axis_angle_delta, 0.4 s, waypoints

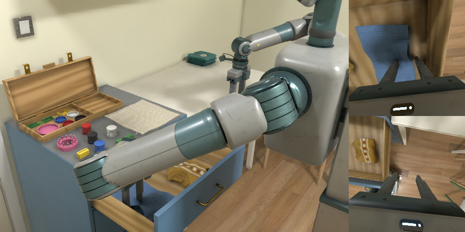R 465 -368 881, 0 1 -100, -1 -100 -1, 66. L 539 233 654, 5 -4 -100, -3 100 -4, 57. Base. Camera -197 928 1548, 55 -70 -46, -78 -62 1

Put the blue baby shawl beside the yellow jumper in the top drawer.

right position: 0.0 0.0 0.0
left position: 0.0 0.0 0.5; rotation: 0.99 0.12 -0.07 0.4
base: 0.0 0.0 0.0
